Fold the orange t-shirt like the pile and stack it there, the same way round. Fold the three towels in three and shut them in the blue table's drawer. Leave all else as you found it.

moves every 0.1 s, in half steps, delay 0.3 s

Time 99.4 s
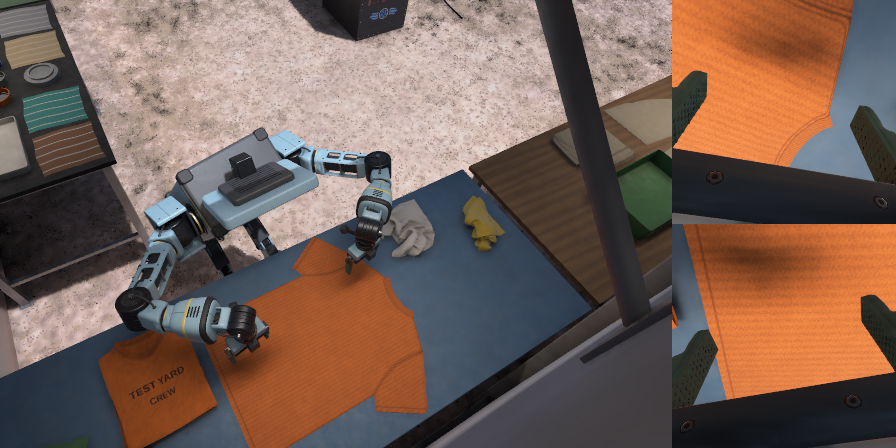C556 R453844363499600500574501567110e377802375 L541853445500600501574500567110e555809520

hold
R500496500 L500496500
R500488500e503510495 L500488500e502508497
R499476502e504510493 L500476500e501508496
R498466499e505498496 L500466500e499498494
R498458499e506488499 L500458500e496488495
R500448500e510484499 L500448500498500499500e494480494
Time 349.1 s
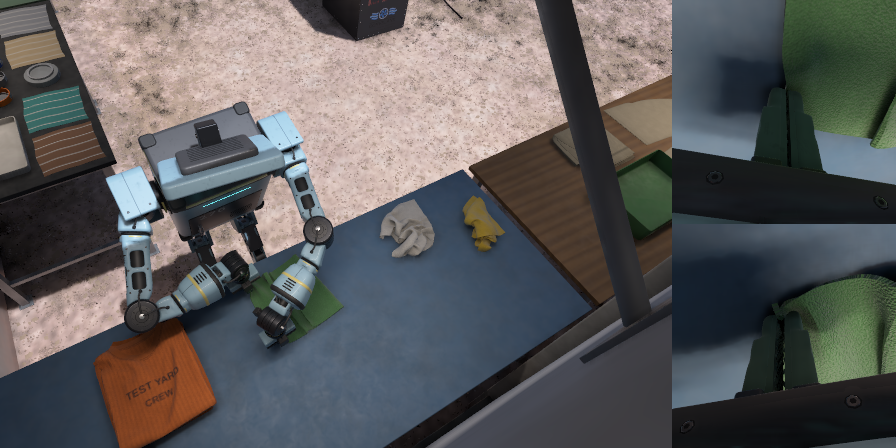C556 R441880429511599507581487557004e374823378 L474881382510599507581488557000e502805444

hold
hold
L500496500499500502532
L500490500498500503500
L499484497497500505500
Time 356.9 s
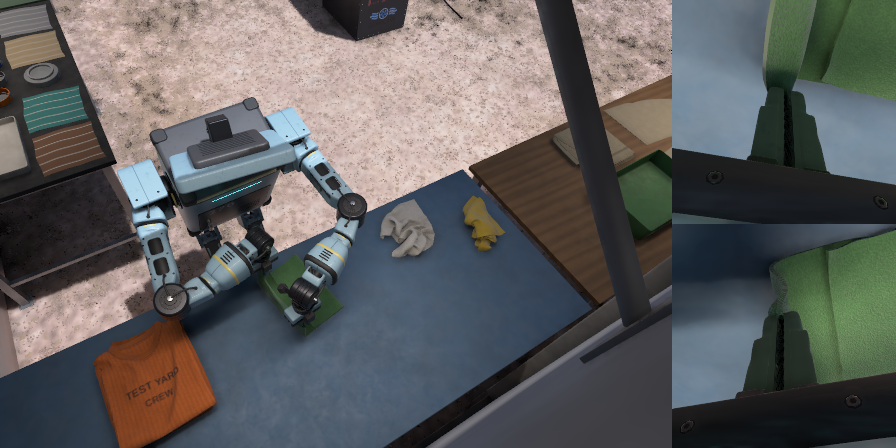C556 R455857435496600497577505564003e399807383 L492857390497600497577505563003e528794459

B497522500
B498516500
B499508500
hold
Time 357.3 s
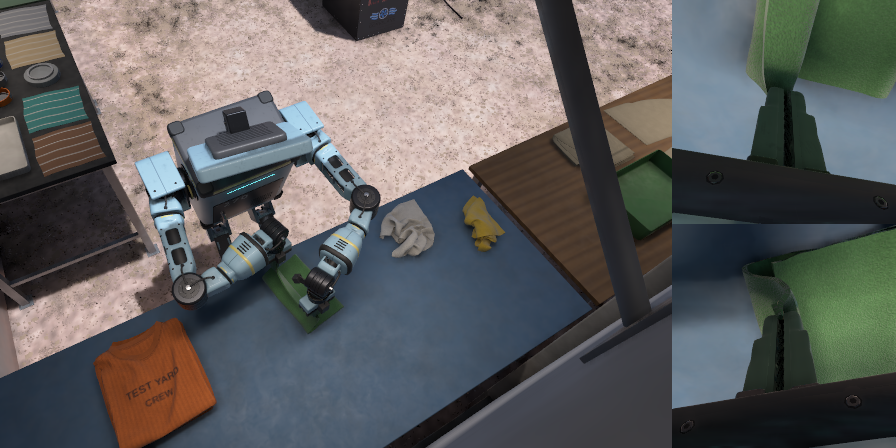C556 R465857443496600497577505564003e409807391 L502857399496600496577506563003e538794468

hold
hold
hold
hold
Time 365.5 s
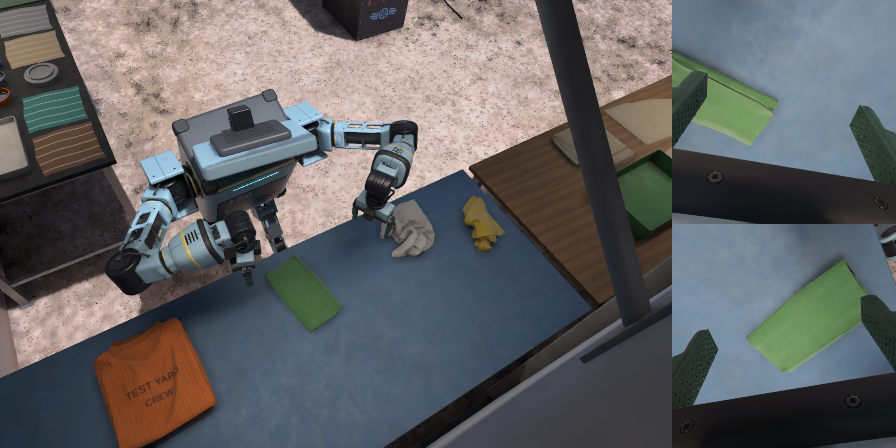C556 R448807412500600501479500598110e377771388 L545806455500600500583500444109e571772524

hold
L501500498
hold
R500500500 B500501500
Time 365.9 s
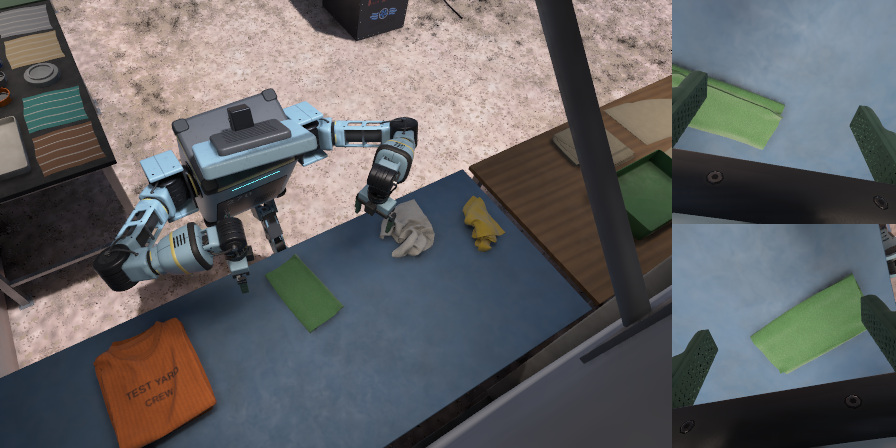C556 R445804406500600501470499595110e372768389 L546804457500600500579500439109e572772527

B500504500
B500507500
B499510500
B499513500
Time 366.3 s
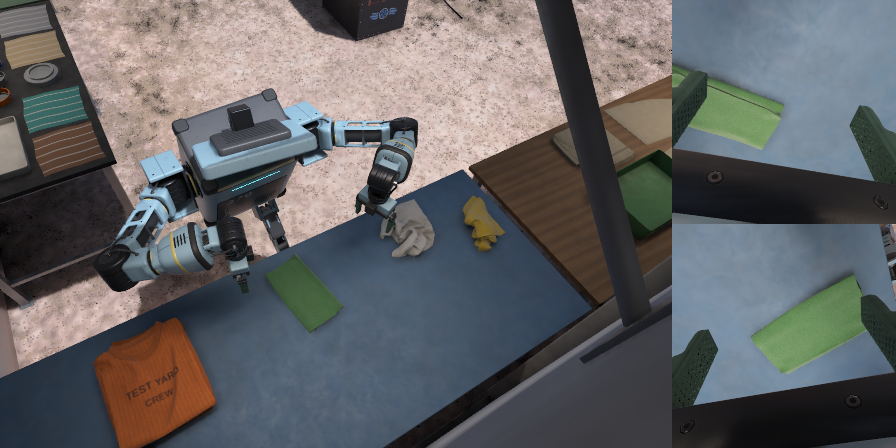C556 R446804406500600500470500595110e372768389 L546804457500600500579500439109e572772527

B499515500
B499518500
B499521500
B499523501
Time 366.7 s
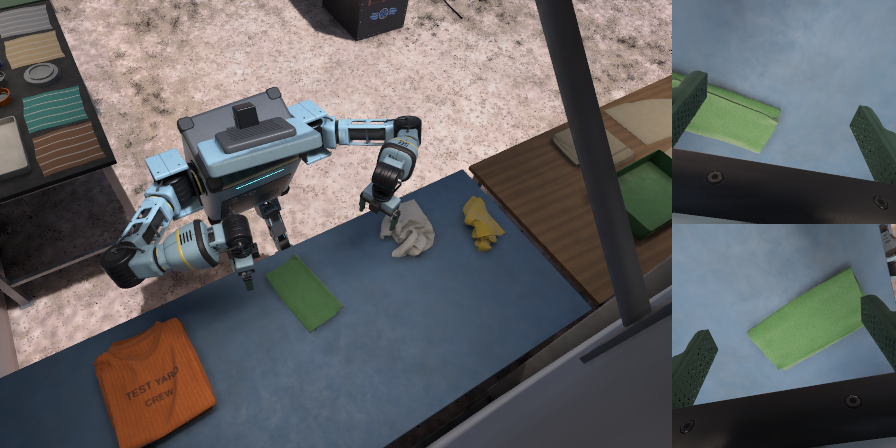C556 R449804409500600500470500596110e376768391 L550804460500600500579500439109e575772529

B499525501
B499527500
B499530500
B499532500
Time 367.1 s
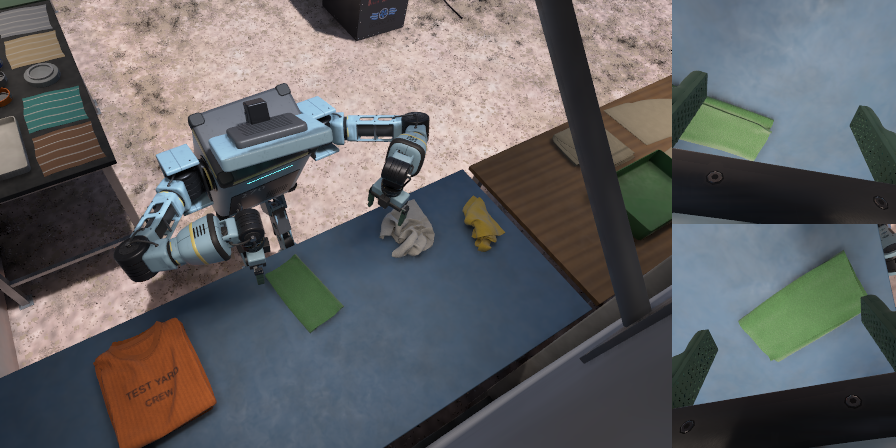C556 R457804414500600500470500595110e383768396 L558804466500600500579500439109e582772534

B499533500
B498534500
B498535501
B498537501
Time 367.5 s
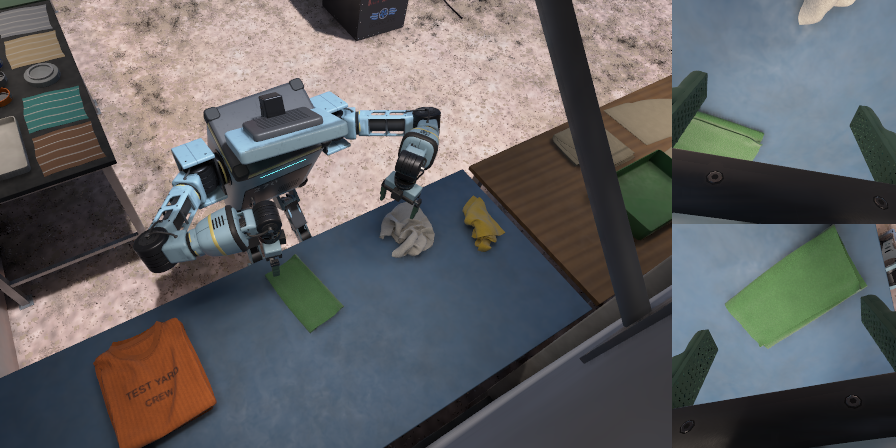C556 R468804422500600500470500595110e394768403 L569804473500600500579500439109e593772541

B499538500
B499539500
B498539500
B498540500
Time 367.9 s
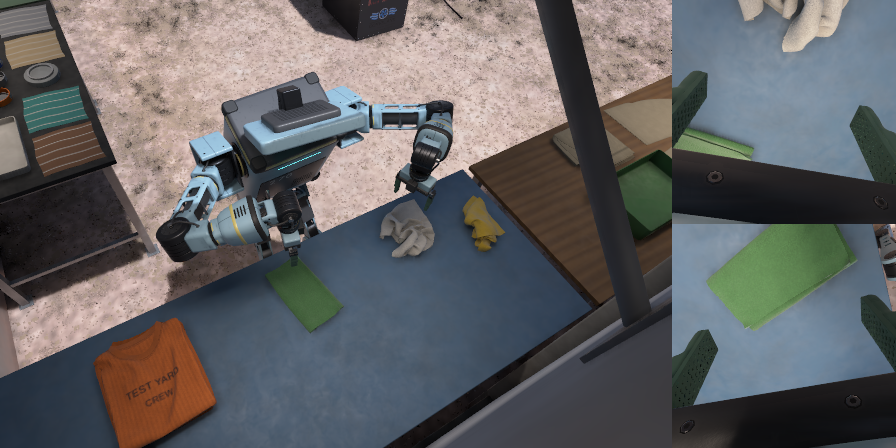C556 R483804432500600500470500595110e410768414 L584804483500600500579500439109e609772553

B498540501
B498540501
B498539500
B498539500
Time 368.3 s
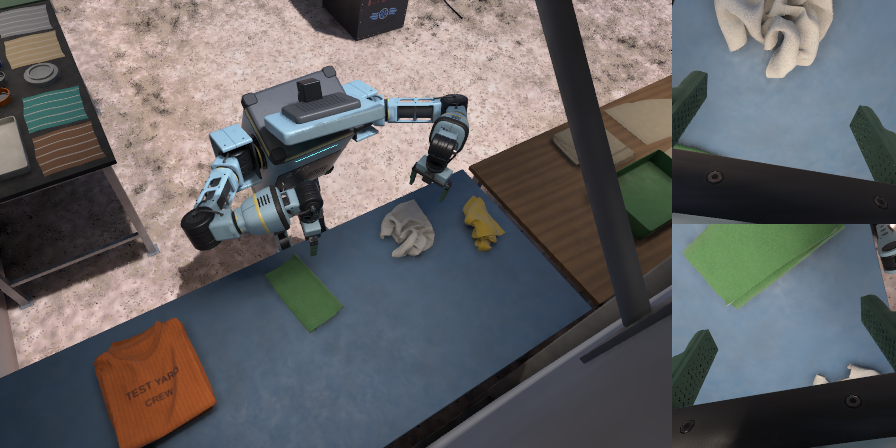C556 R496804440500600500470500595110e421768422 L596804492500600500579500439109e620772560

B498538500
B499537501
B499536501
B499535500
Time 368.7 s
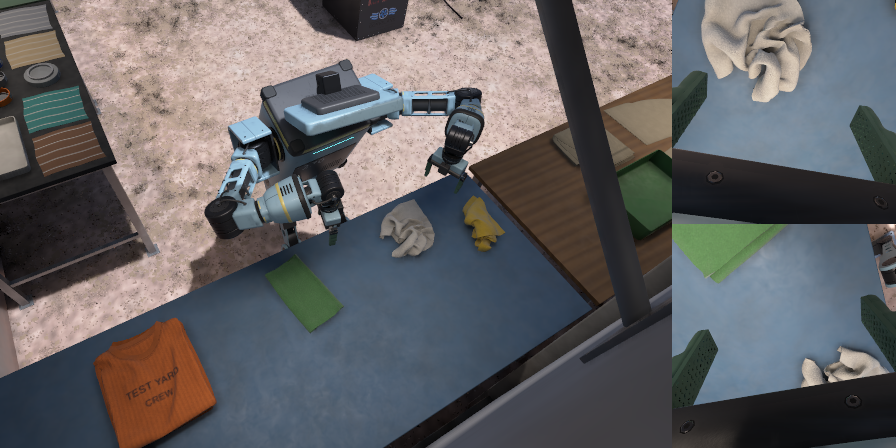C556 R510804450500600500470500595110e435768432 L610804502500600500579500439109e634772570

B498533500
B498531500
B499529500
B499528500
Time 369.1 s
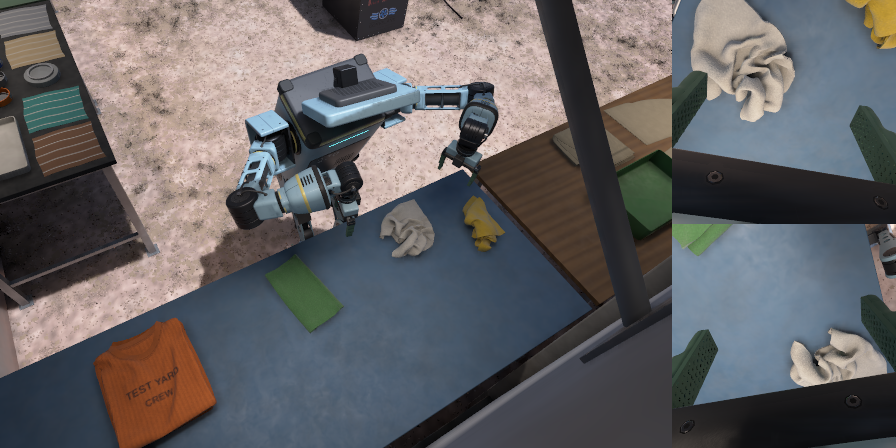C556 R523804459500600500470500595110e449768440 L624804511500600500579500439109e647772579

B499526501
B499523501
B499520500
B499518500
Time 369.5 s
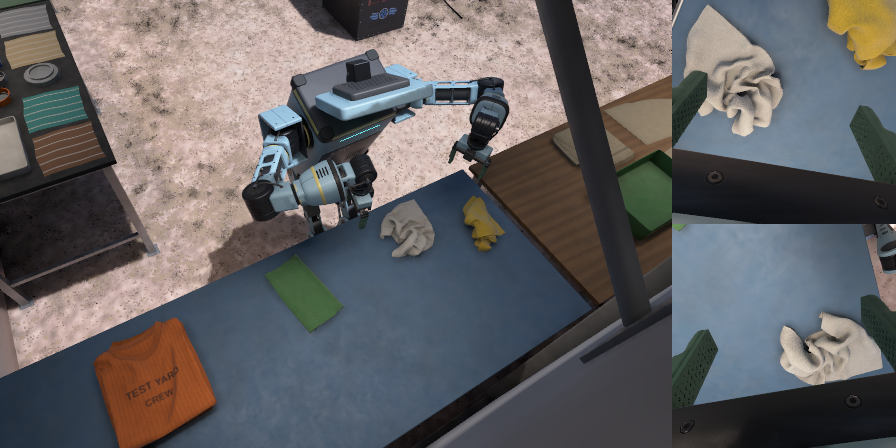C556 R534804466500600500470500595110e459768448 L634804518500600500579500439109e658772587

B499516500
B499513500
B500510500
B500507500
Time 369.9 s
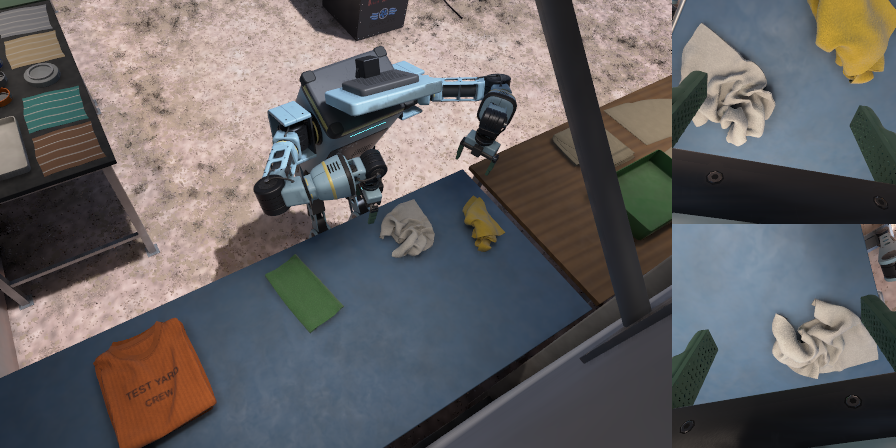C556 R541804471500600500470500595110e467768453 L641804523500600500580500439109e665772592

B500504500
hold
hold
R501502503500498500460 L496500499500500500460
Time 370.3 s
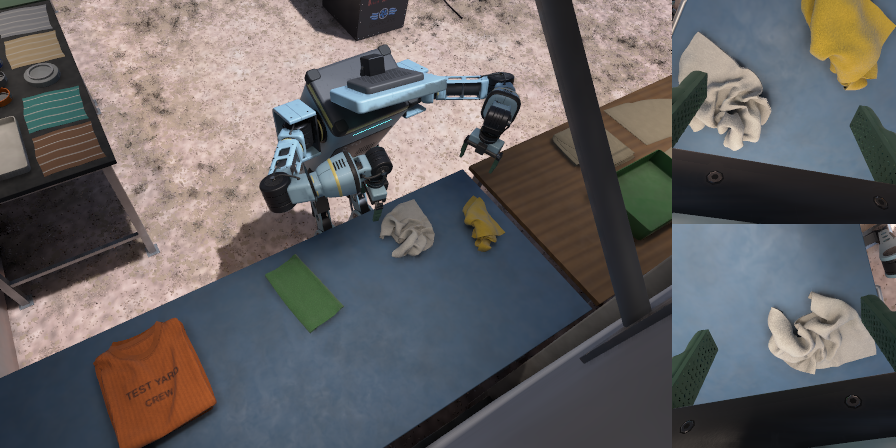C556 R544804473500600500470500595110e471768456 L644804525500600500580500439109e669772595

R508508510500492500460 L483506501500504500460
R515514522500486500460 L466516504500508500460
R523526534500478500460 L445528507500510500460
R527536542500470500467 L431536507500514500460
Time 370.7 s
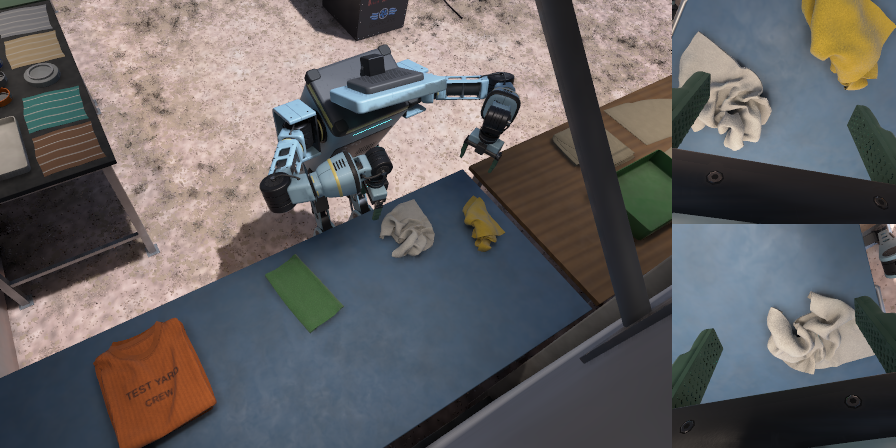C556 R544804474500600500468500595094e471768456 L644804525500600500579500439098e669772595

R531546544500466500500 L428544508500516500472
R531550540500466500500 L431550510500516500500
R529554536500466500500 L435556512502514501500
R526558534498466499500e535524497 L437558511502516501500e495514471
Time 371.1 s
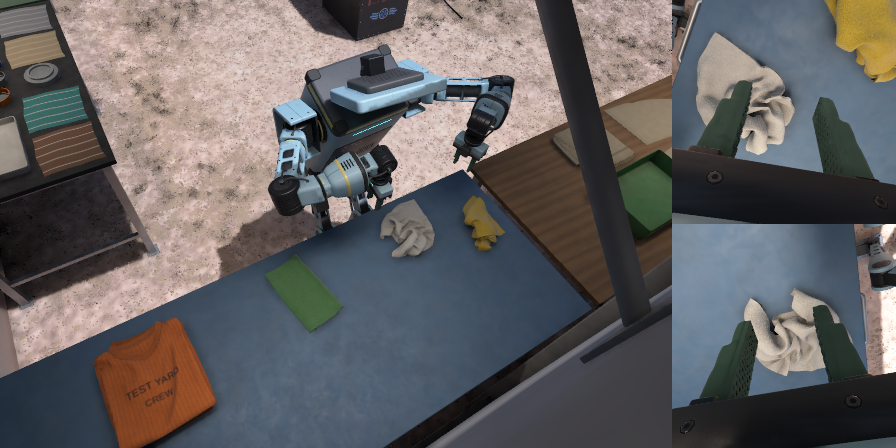C556 R549811482500600500451500587040e477770455 L631811527501600500573499432041e669773592

R525564531499466497500e534528499 L442562512499516502500e495514475
R525566528501468498500e534534499 L445564514499516502500e495522475
R524568525500468500500 L451568516500514500500
R522572522500466500500 L456572516500514500500
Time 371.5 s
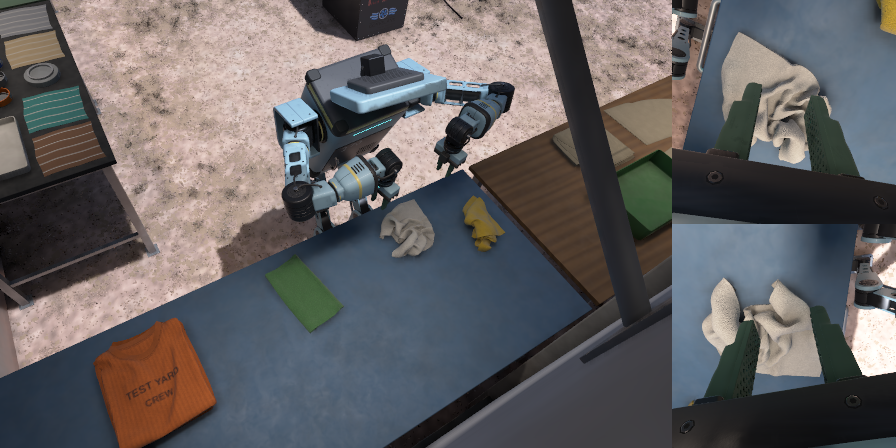C556 R555823490500600500430500572040e486775454 L617823529501600500565500424034e669777586

R522578517500466500500 L459578519500512500500
R522586514500468500500 L462584518500510500500
R518592512500470500500 L466590519499508502500
R516590508498472499500e520544506 L472590517499506502500
